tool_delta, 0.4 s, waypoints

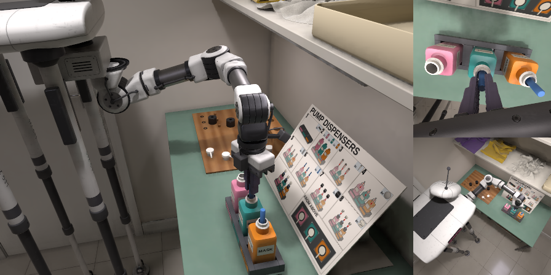R 82 524 612, 0 100 0, 52 0 -85, 11. Base. Camera 703, -3 52 86, 100 6 0

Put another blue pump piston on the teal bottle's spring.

R500499505500500500511 B500500500
